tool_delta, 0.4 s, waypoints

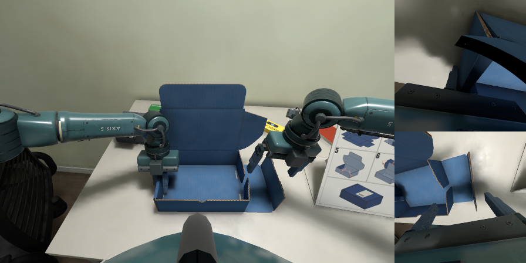R 200 412 279, -17 99 0, 99 17 1, 110. L -109 509 279, 0 93 -37, 100 -1 0, 14. Base. Head 0 44. Camera 533, 0 69 72, 100 0 0

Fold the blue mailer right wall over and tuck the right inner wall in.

R501495545493500500500 L502497509500494499500 B500500500
